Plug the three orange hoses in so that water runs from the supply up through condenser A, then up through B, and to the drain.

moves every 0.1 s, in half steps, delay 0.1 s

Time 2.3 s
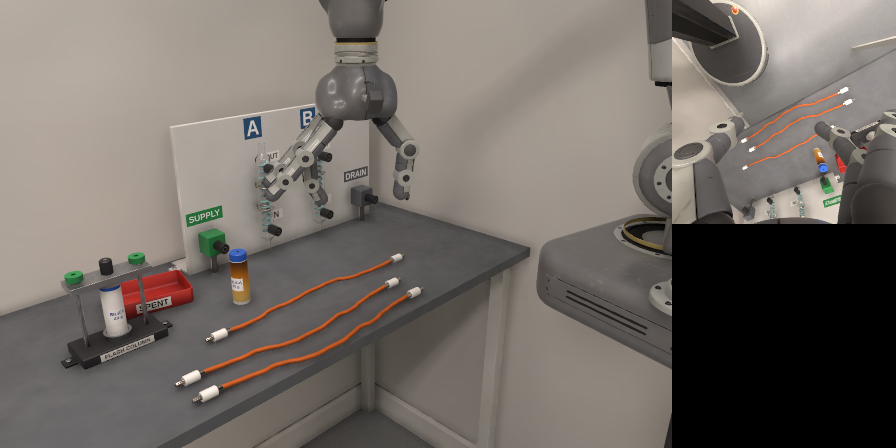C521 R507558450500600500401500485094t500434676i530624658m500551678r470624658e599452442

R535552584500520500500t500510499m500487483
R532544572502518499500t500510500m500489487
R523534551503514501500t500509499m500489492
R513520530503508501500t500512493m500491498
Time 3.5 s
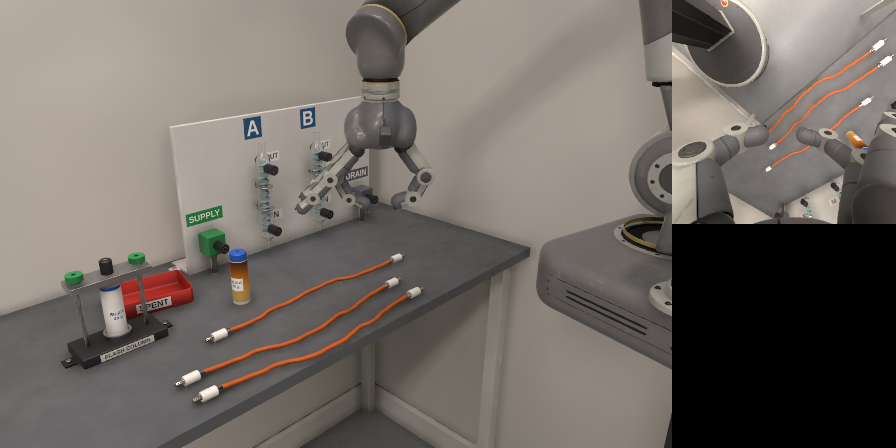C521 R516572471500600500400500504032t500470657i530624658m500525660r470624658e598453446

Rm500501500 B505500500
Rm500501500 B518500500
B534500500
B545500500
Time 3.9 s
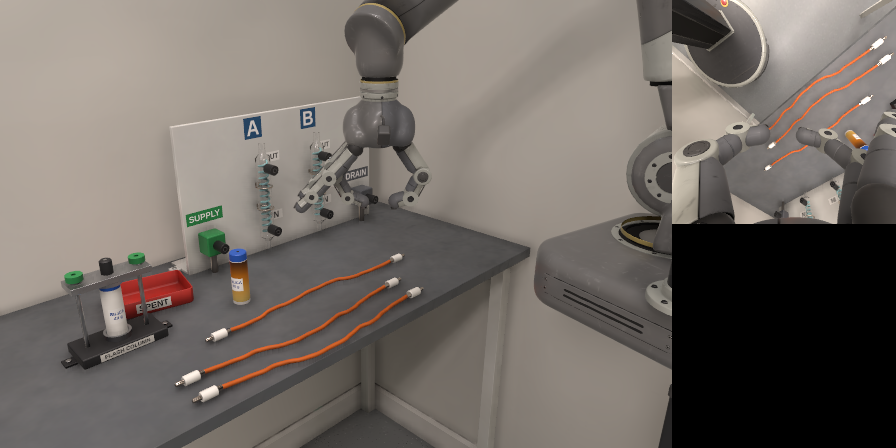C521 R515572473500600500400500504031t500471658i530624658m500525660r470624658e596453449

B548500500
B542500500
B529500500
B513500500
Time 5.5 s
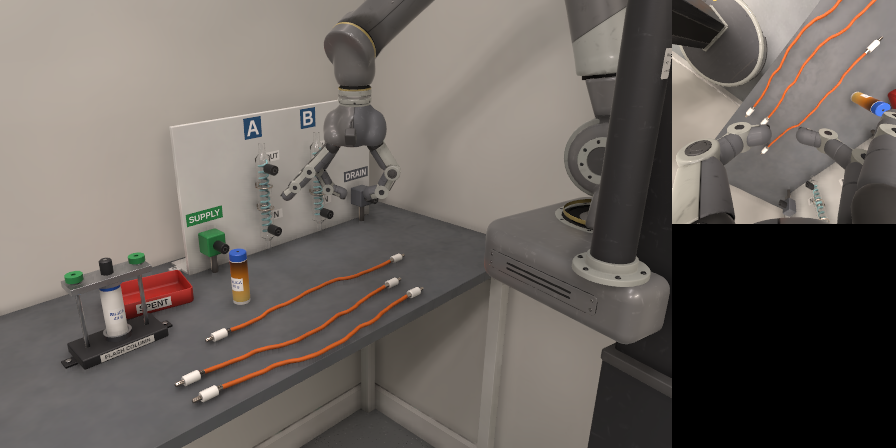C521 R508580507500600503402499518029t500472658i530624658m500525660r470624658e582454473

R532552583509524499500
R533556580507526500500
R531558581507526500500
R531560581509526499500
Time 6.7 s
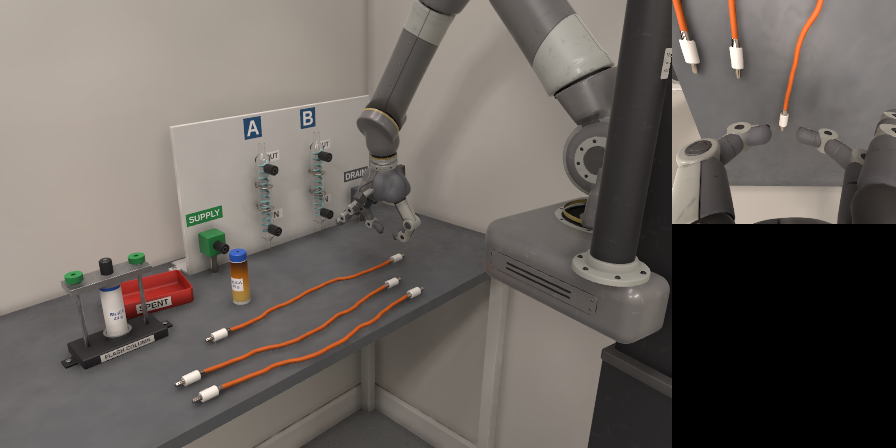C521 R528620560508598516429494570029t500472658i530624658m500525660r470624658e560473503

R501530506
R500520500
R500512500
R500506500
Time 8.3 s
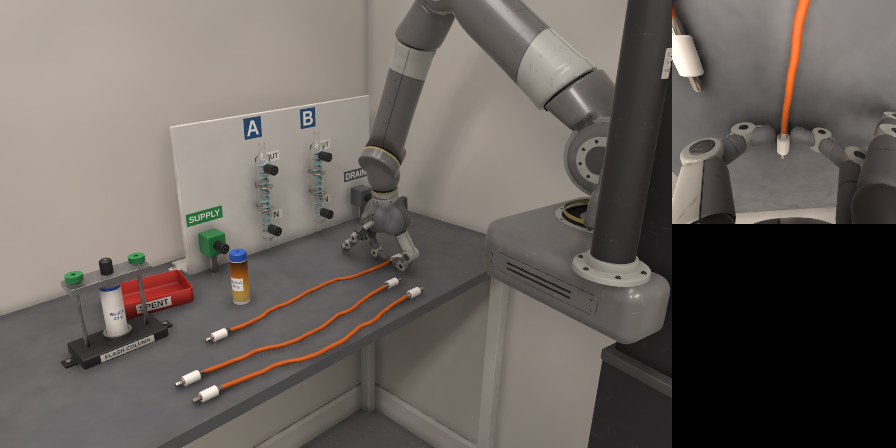C521 R529639562509598518432493573016t500478657i530624658m500517661r470624658e550485510

R497508502t500502501m500494500
R497508502t500503501m500495500
Rt500503501m500494500
Rt500504501m500495500
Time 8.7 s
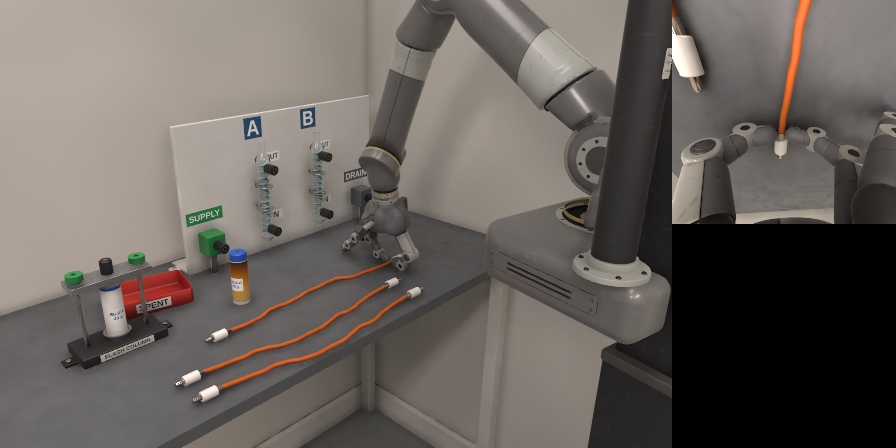C521 R529639562509598518432493573008t500480657i530624658m500511660r470624658e550485510

Rt500500501m500499500
Rt500507497i500499501m500488492r500499501
Rt500515493i500495504m500477484r500495504
Rt500519489i500492507m500470477r500492507
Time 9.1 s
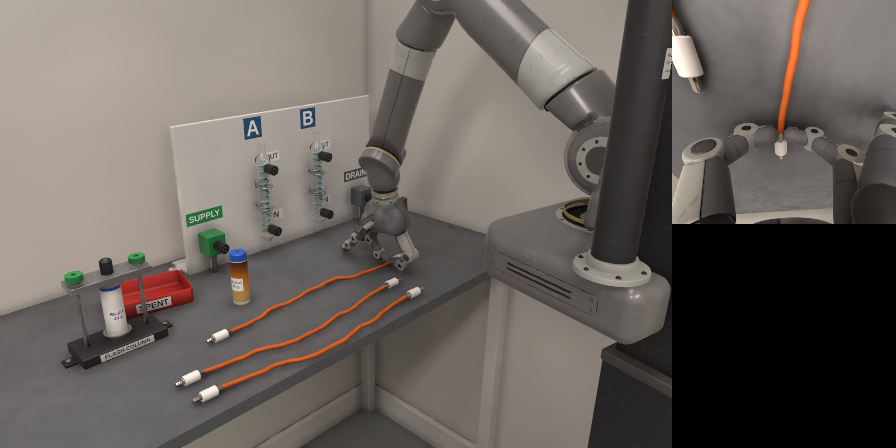C521 R529639562509598518432493573004t500481656i530623658m500509660r470623658e550485510

R498504501i500491507r500491507
R498496501t500518490i500492506r500492506
R499484503500498500500i500492506r500492506
R505462513500490500500t500517491i500492506m500473480r500492505
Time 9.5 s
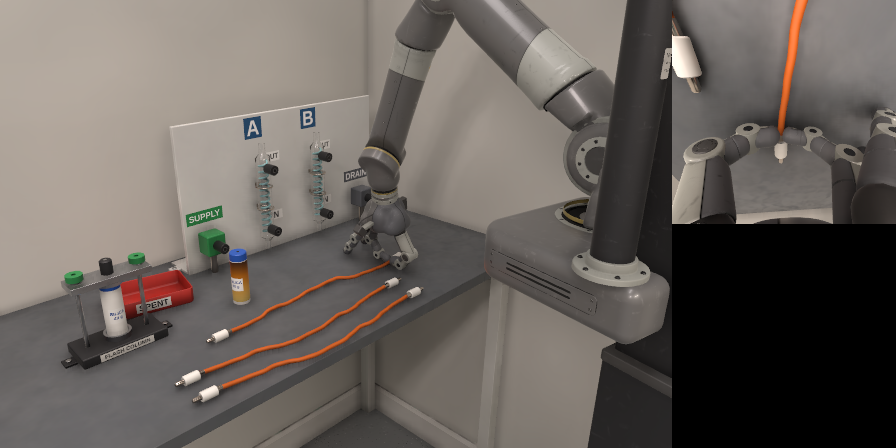C521 R529638563509598518432493573001t500483656i530614665m500508659r470613666e550485510

R512442525500478500500t500514493i500492505m500476484r500492505
R520436542498464501500t500512495i500494504m500479487r500494504
R522442554498452501500t500514493i500497502m500476484r500494504
R522458561497446502500t500516491i500497502m500473481
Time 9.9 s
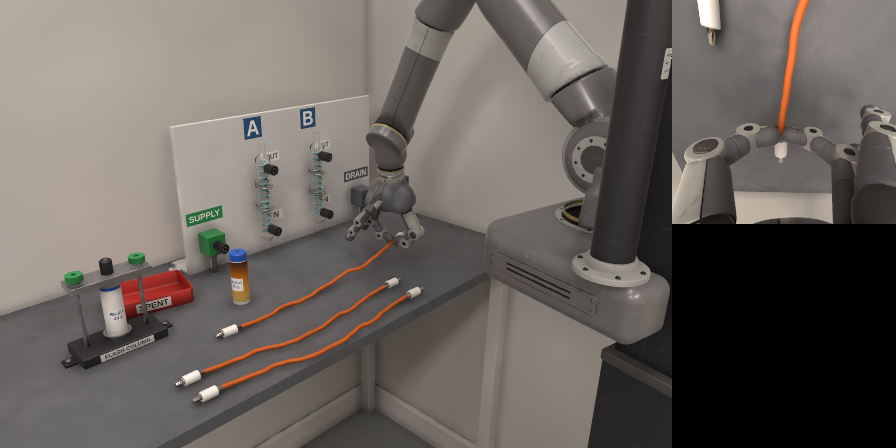C521 R532626570504598519418492557002t500483657i530606671m500508660r470605672e560478511

R518472559497444502500t500518489i500499501m500470477r500499500
R516484560498444501500t500519489i500500499m500469476r500502498
R515490558497446499500r500502498
R515494558496446500500i500501499r500498501
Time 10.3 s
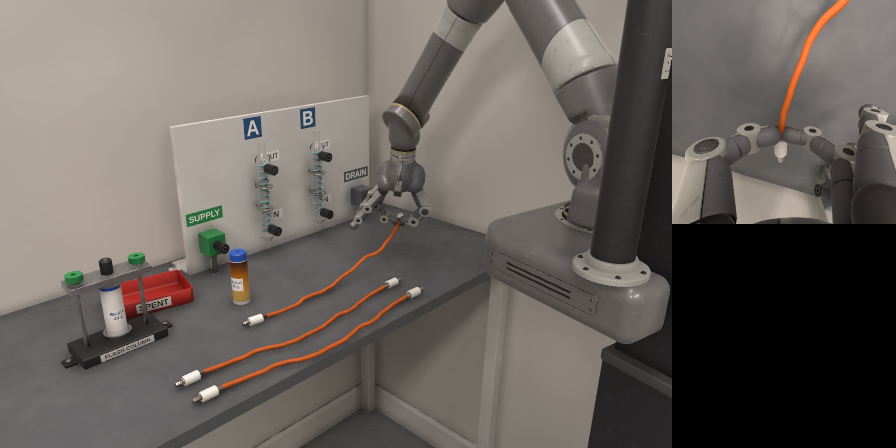C521 R535621583496598517402493517000t500484657i530604672m500507660r470603673e577477519

R514496556497444502500t500519488i500496502m500469476r500495503
R516496555498444501500i500493504r500494503
R514498556498444501500i500494503r500497501
R512498557497444499500
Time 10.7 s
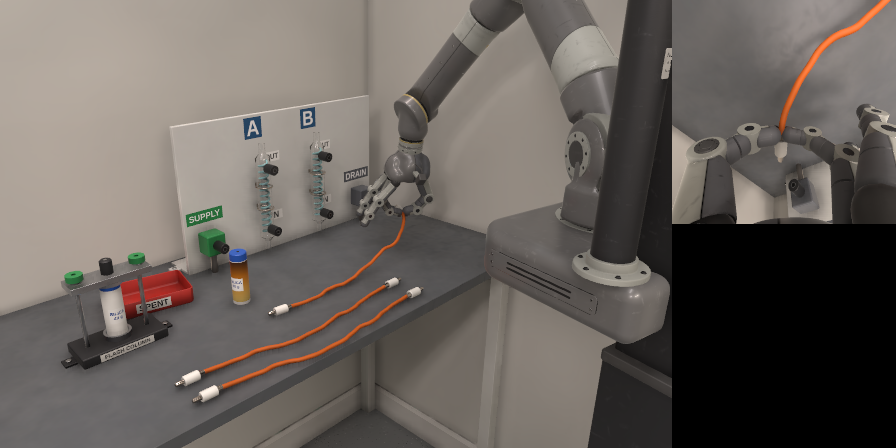C521 R539620595490599511403493475000t500484657i530601674m500508660r470598675e590483530

R513498559497446499500i500497501r500498501
R504498562497450499500
R494500561500456500500i500497501r500497501
R484500548500474500500
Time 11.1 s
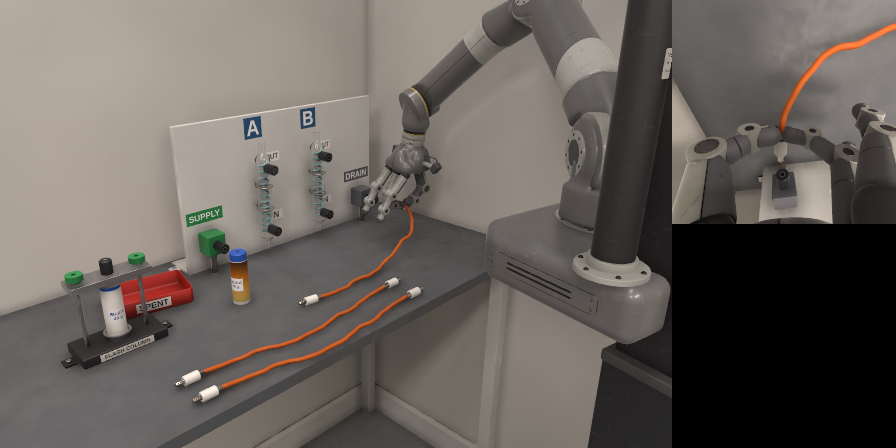C521 R540619609487599504421492439000t500484657i530597675m500507660r470596676e599494539

R481500532500490500500
R482500517t500518489i500498501m500470477r500499500
R488500511t500515491i500495502m500475482r500496502
R495500507t500512494i500493503m500479487r500493503
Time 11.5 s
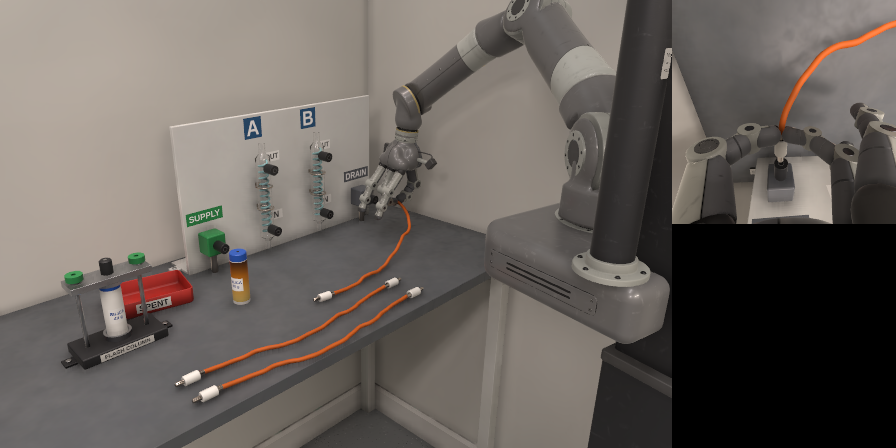C521 R536619615487599503426492433000t500484657i530595676m500508660r470594676e597502544

R498500504t500509496i500495502m500483490r500496502
Ri500499500r500499500
Rt500510495i500503499r500503499
R500498500
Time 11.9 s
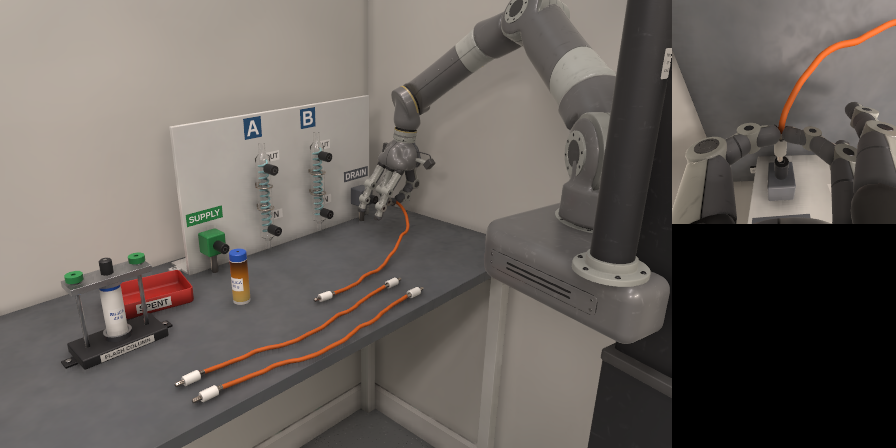C521 R536619616487599503426492433001t500483658i530590678m500508661r470590678e596503544

Ri500504499r500504499
hold
hold
hold
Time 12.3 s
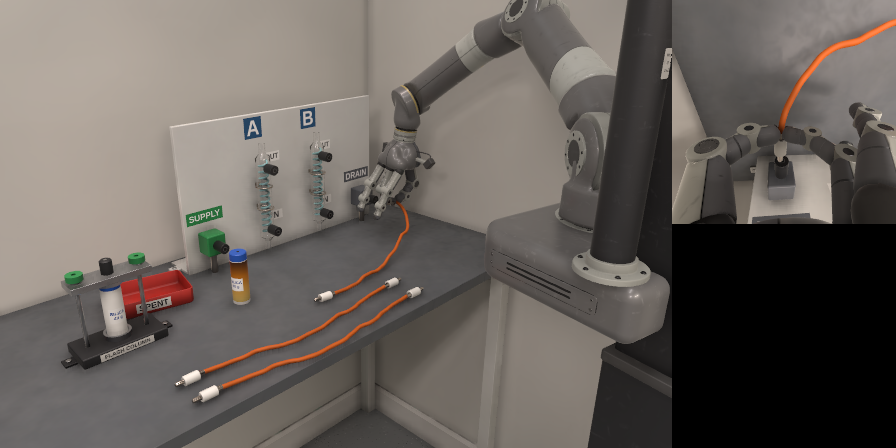C521 R536619616487599503426492433001t500483658i530594677m500508661r470594677e596502544

R493502504498500497500
R488506507494500494500
R484508509493498492500
R487506510493498492500
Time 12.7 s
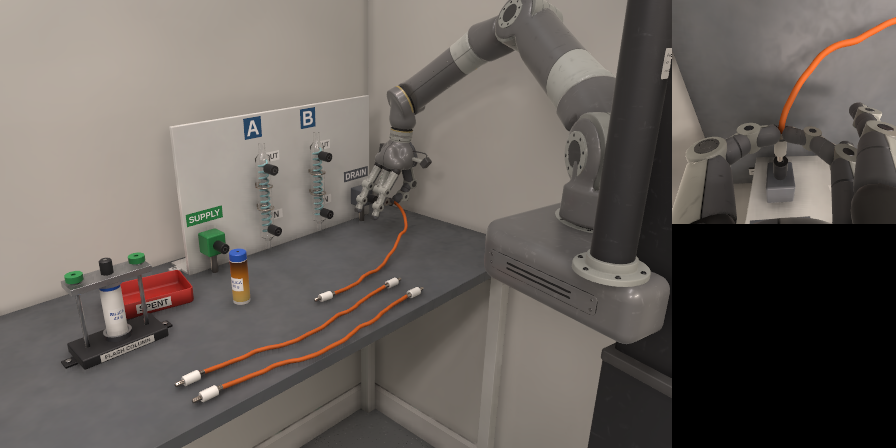C521 R534620617490599501426493433001t500483658i530594677m500508661r470594677e593505545

R489506509
R492508507499500498500
R494508506
R492508507
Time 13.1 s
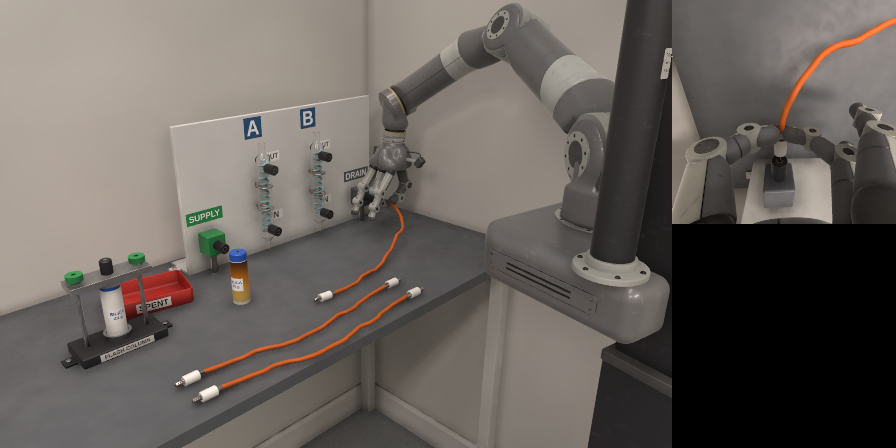C521 R532622619493600498426493433001t500483658i530594677m500508661r470594677e588510547

R494504506
R496498505
R494494506t500513493i500500499m500480486r500500499
R492496507t500514492m500477484
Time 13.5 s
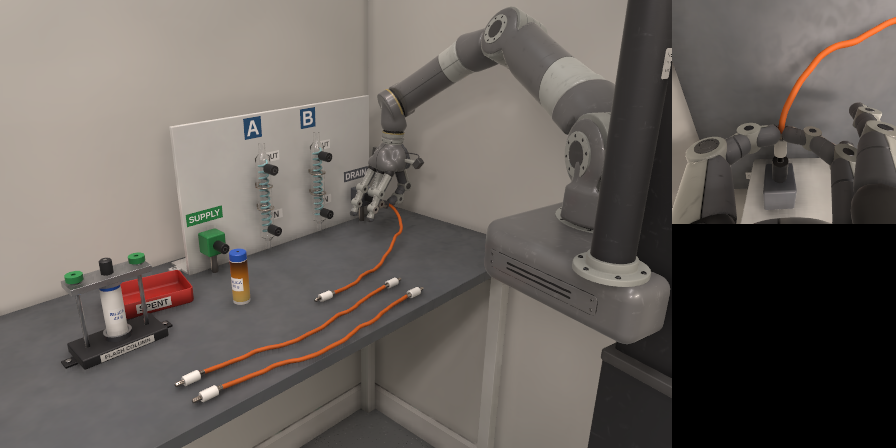C521 R531622619493600498426493433001t500483658i530594677m500508661r470594677e587512547

Rt500516490m500474481
R493496504t500518489m500471478
Rt500520488m500469476
Rt500521487m500468474
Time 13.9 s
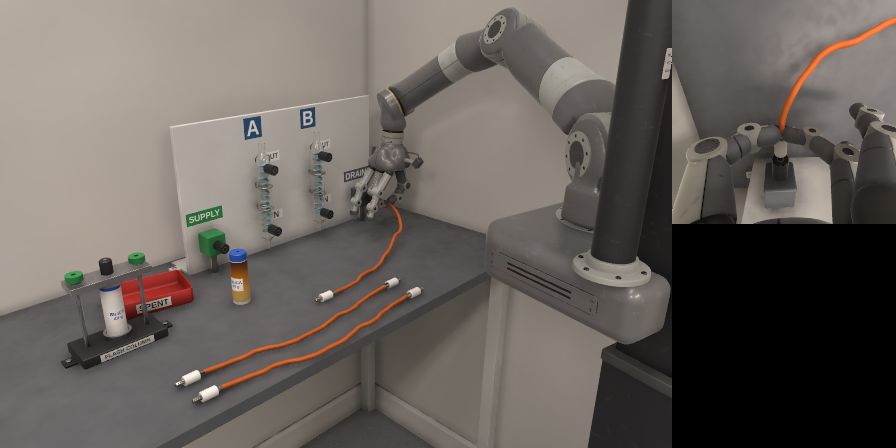C521 R531622620493600498426493433000t500484658i530594676m500507661r470594676e587512547

hold
hold
hold
hold
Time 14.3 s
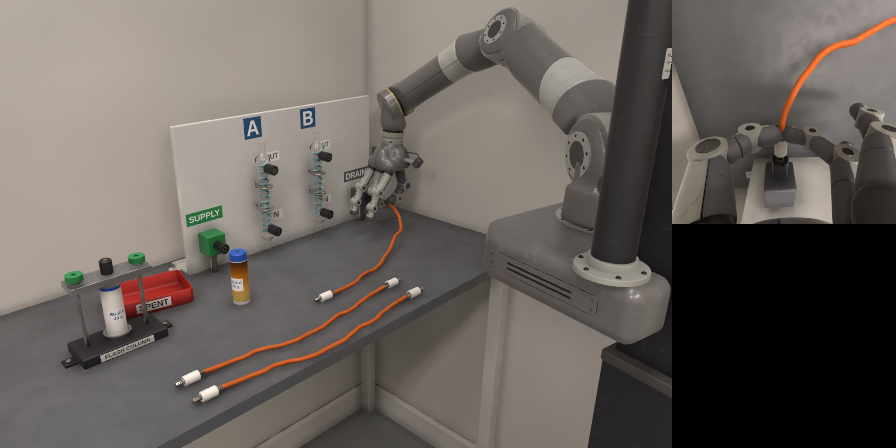C521 R531622620493600498426493433000t500484658i530594676m500508661r470594676e587512547

hold
R494498506500498500500
R495498507499496498500
R492500509
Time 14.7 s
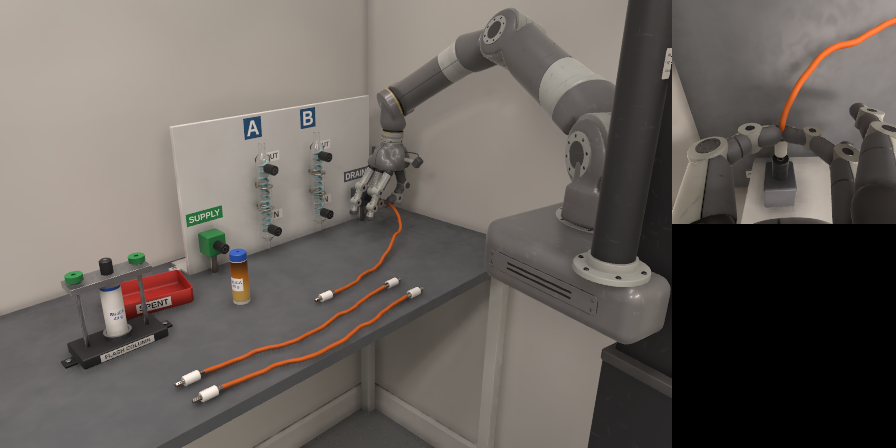C521 R531622620493600498427493432000t500484658i530594676m500508661r470594676e587512547

R486500512
R484496516
R480496521
R475496524
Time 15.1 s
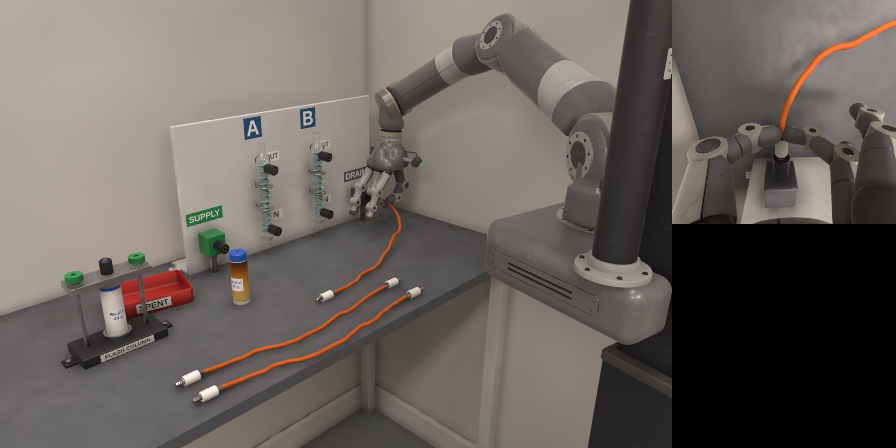C521 R531622621494600496427493432000t500485658i530594676m500508661r470594676e585515548

R472494528
R470494529
R471494526
R496506505500500500500 B500500500
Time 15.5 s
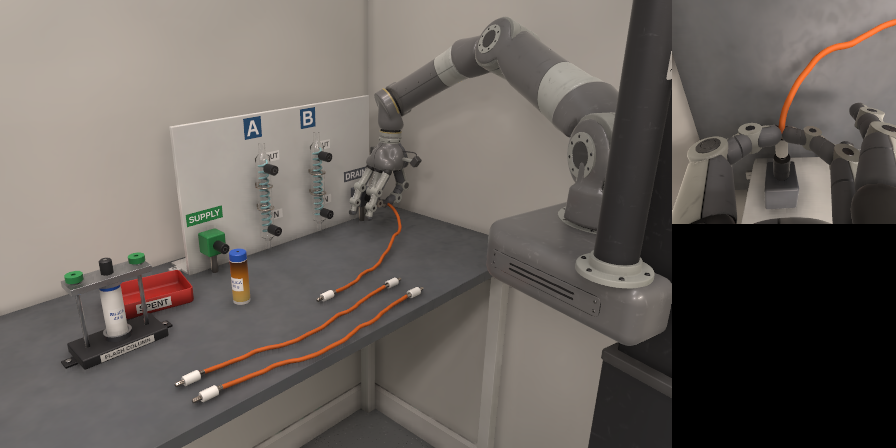C521 R531622621494600496426493433000t500485658i530594676m500508661r470594676e584517548

hold
hold
hold
R495504507
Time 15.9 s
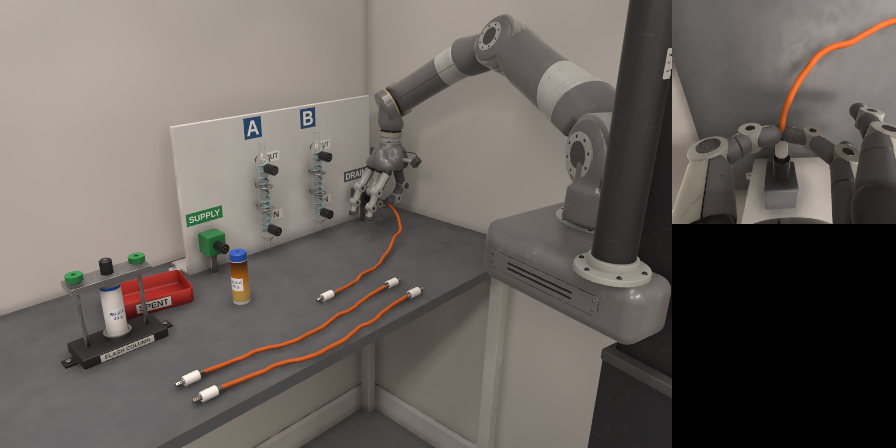C521 R531623621494600496426493433000t500485658i530594676m500508661r470594676e585515548

R497504506
R498504504
R498502504499500498500
R494500506494502494500
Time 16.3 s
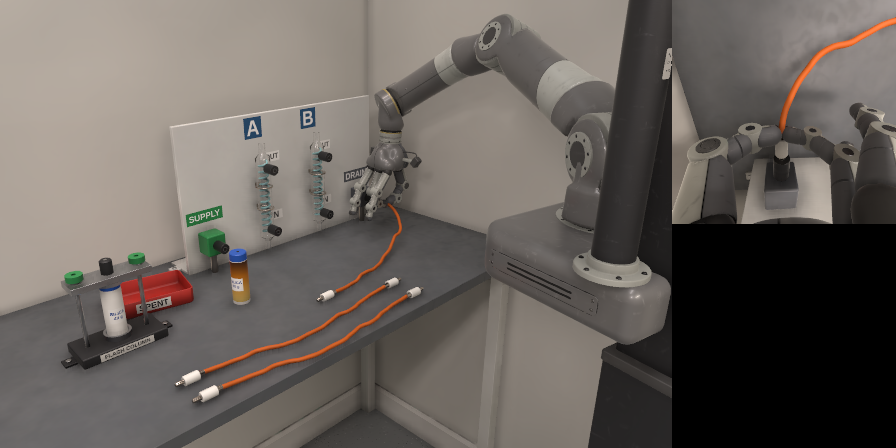C521 R531622621494600496426493433000t500485658i530594676m500508661r470594676e585515548

R491496505491504492500
R491496505493504495500
hold
R490498510499500498500
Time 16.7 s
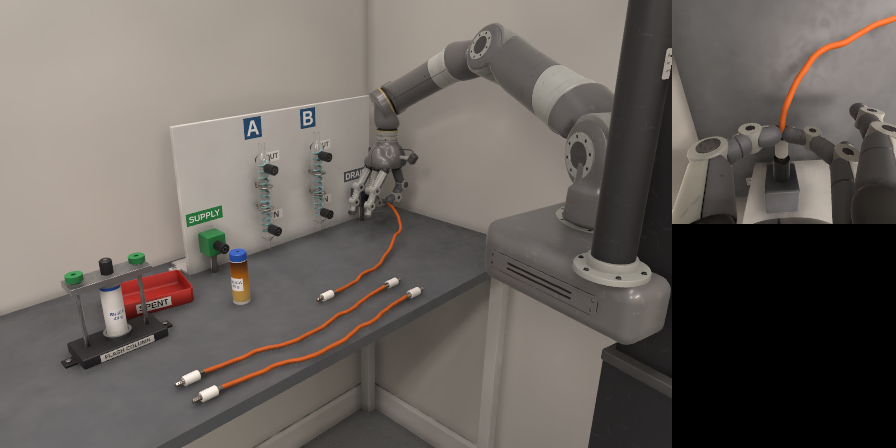C521 R531622621498600491424493435000t500485658i530594676m500508661r470594676e581519548

R487498514
R483498519
R480498521
R484500516
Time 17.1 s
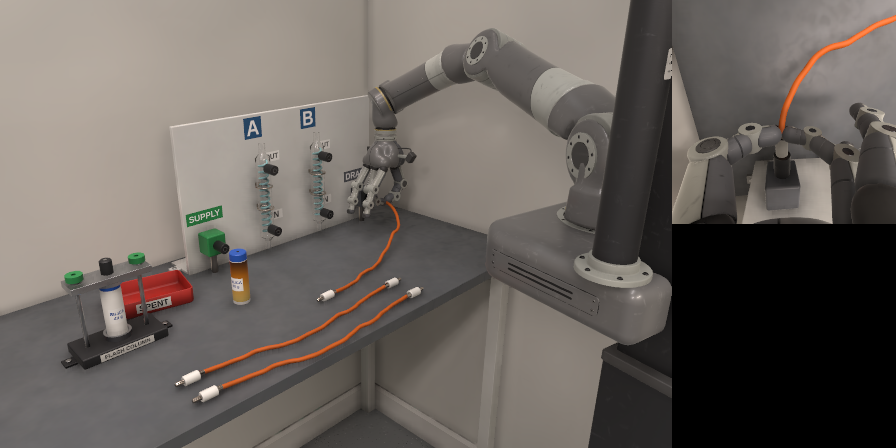C521 R530622622499600490424493436000t500485658i530594676m500508661r470594676e579522548

hold
hold
hold
R492502509500498500500t500518488i500502499m500470476r500502499
R498502504499500498500t500507494i500512494m500486488r500512494
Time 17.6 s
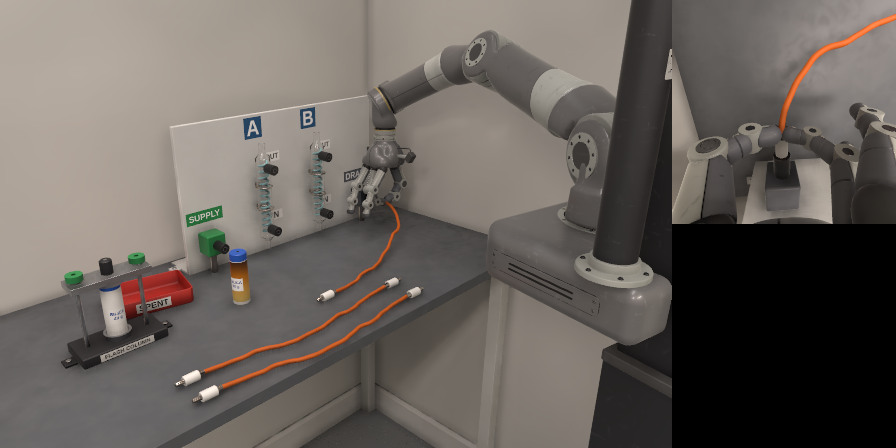C521 R530622622499600490424493436000t500485658i530594676m500508661r470594676e578522548

R498504501t500494500i500523487m500508497r500522487
R498502501t500488502i500522487m500517499r500522487
R504494495t500487502i500516489m500518499r500516489
R512484484498498501500t500489501i500511491m500515501r500510492
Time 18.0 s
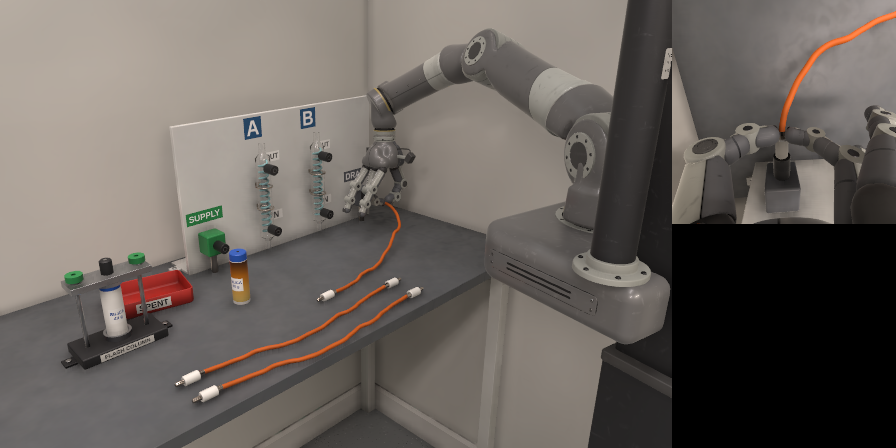C521 R529622622500600490424493436010t500481657i530613666m500514659r470612666e578521548

R519474468501496502500t500496499m500506500r500508494
R517470453501490502500i500505496m500500501
R496474429502472503500
R469484407503456505500
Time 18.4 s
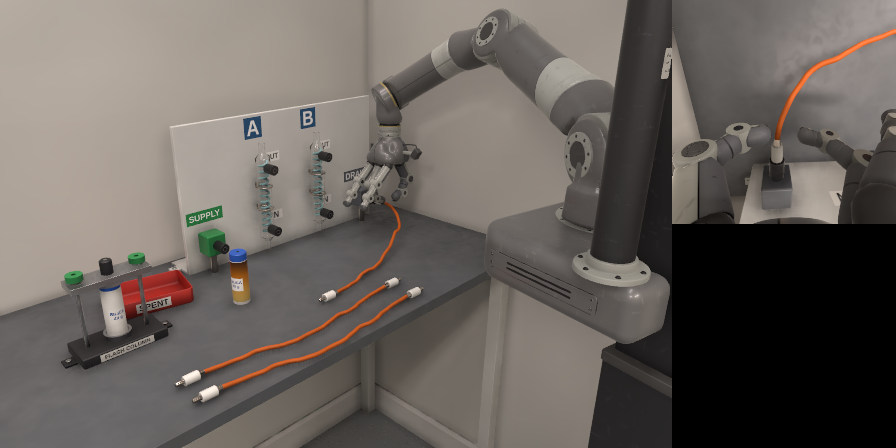C521 R533617615499600491426493433032t500472658i530624657m500527660r470625657e584510546

R459488397503452505500
R459488397503452505500
R461490400502450508500
R460494399502450508500e513464479
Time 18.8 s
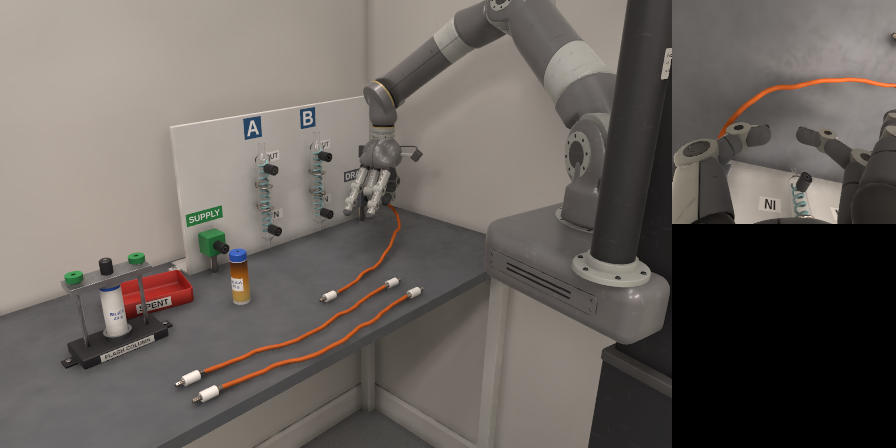C521 R525614593498600494455493411030t500472658i530625657m500525660r470625657e587495538

R460498399501450506500
R460500399500450507500
R461504400498450508500
R461510400498450508500
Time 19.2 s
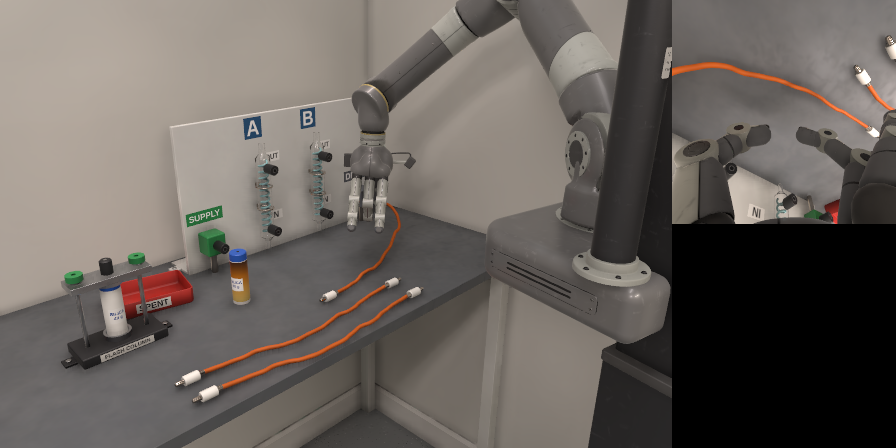C521 R516613571495600494493494400030t500472658i530625657m500525660r470625657e589488533

R459514401498452508500
R458516400496452509500
R461518400495450507500
R462520402495450507500
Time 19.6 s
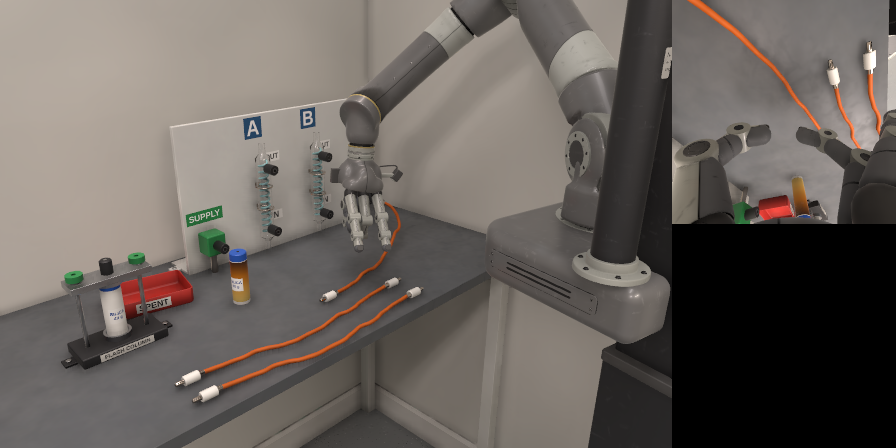C521 R507616548492599490531493405030t500472658i530625657m500525660r470625657e586487532

R460522403495452507500
R461526409495456507500
R473530437496468505500
R488536468497484502500
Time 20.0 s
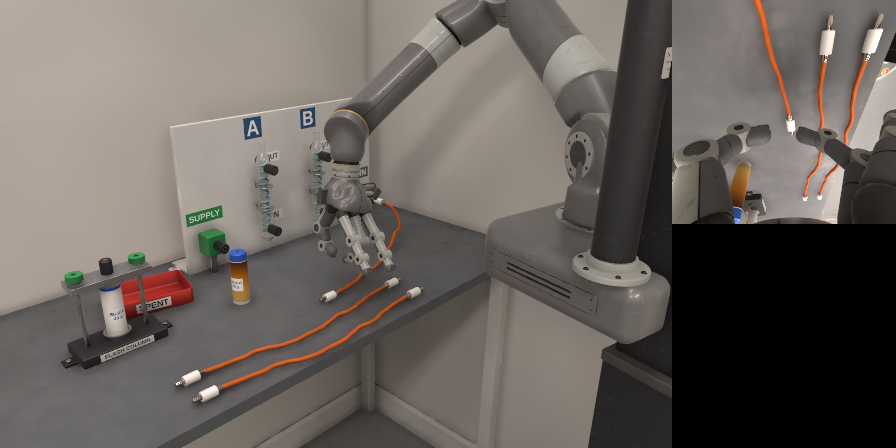C521 R498621527491598484564493424030t500472658i530625657m500525660r470625657e580491533

R496530489498494501500
R502520499
R500512500
R500508500
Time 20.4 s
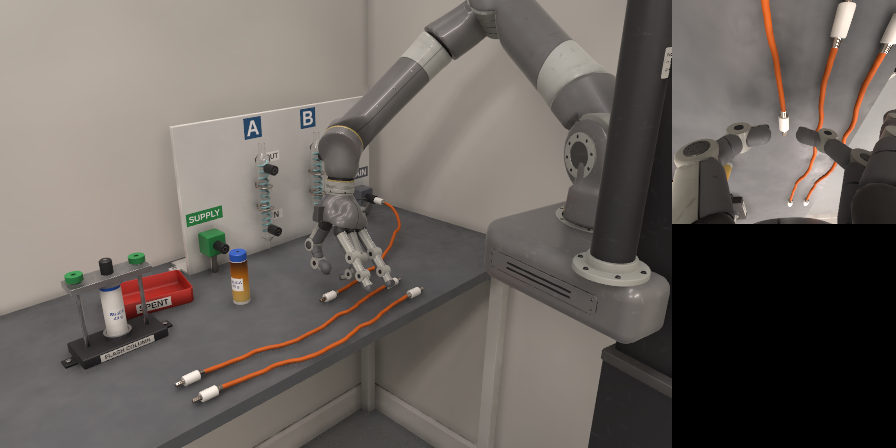C521 R496628522492598482570493429030t500472658i530625657m500525660r470625657e576495535

hold
hold
hold
R503518501500494500500
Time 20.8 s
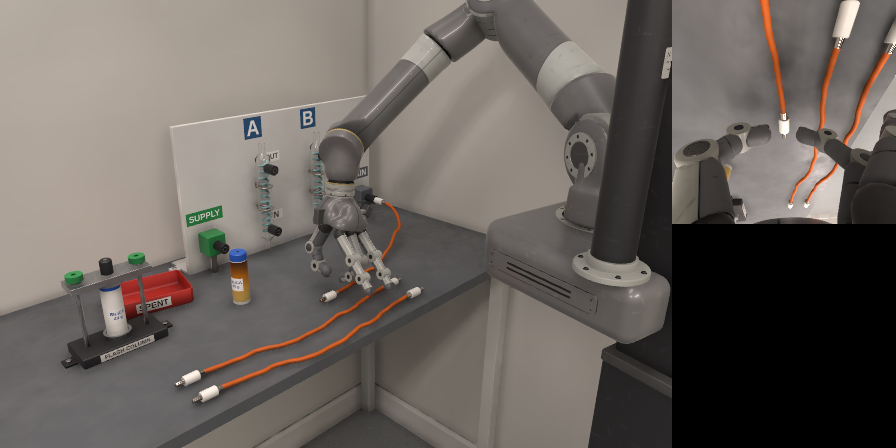C521 R496629522492598482570493429030t500472658i530625657m500525660r470625657e576496536

R504536500500486500500t500505500m500495499
R504538500498488501500
R503532501501494502500m500495500
R503526501501498502500t500504500m500495500
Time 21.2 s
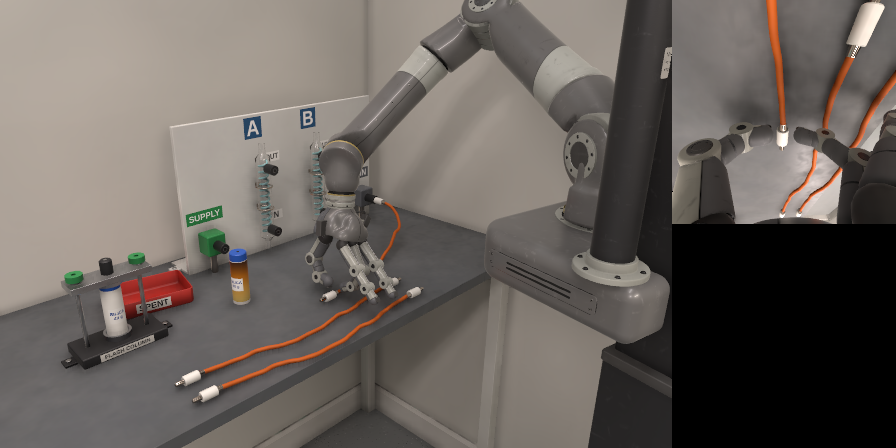C521 R497636522493598481575493434023t500476657i530625657m500521660r470625657e574500538

R500522500m500495500
R501514502t500503500m500495500
Rt500502501m500495500
Rt500502501m500495500
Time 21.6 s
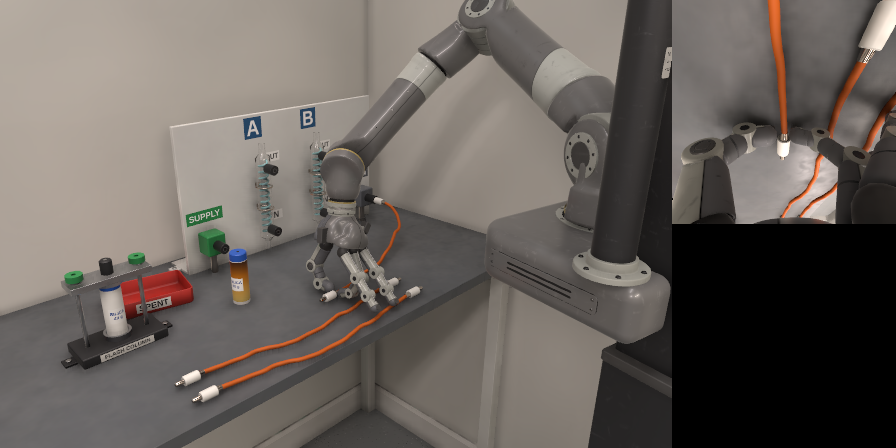C521 R497639523492598481576494435014t500479657i530626656m500516660r470625657e573502539

Rt500503501m500495500
Rt500504501m500495500
Rm500495500
Rt500504501m500495500
